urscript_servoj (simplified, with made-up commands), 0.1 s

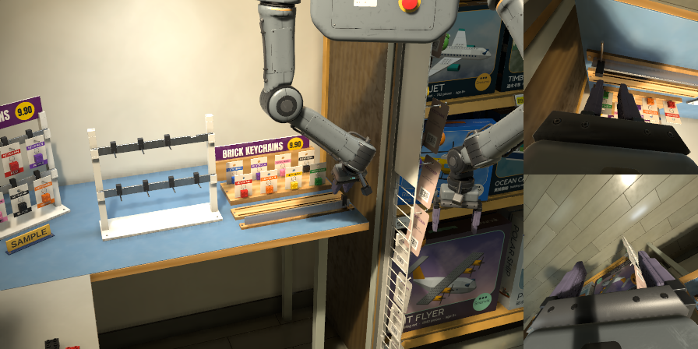R joints -46 26 -23 102 0 -50 34, 50 -240 100, 0 0 -100, 0 100 0, 94. L joints -7 4 -65 64 58 -42 46, 275 87 84, 51 27 -82, -46 89 1, 28. Torso joints 747. Base. Camera -1506 30 992, 89 16 -44, 17 -99 -1
right: servoj([-0.8084, 0.4502, -0.3928, 1.7770, -0.0012, -0.8799, 0.5913])
right: rq_move(0)
left: servoj([-0.1161, 0.0705, -1.1302, 1.1203, 1.0173, -0.7334, 0.7972])
left: rq_move(180)
set_torso([0.747])
set_base([0.000, 0.000, 0.0000])

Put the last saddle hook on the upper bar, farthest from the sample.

right: servoj([-0.8086, 0.4496, -0.3927, 1.7769, -0.0026, -0.8795, 0.5918])
left: servoj([-0.0815, 0.0022, -1.1262, 1.0175, 0.9867, -0.7203, 0.8294])
set_base([0.000, 0.000, -0.0001])
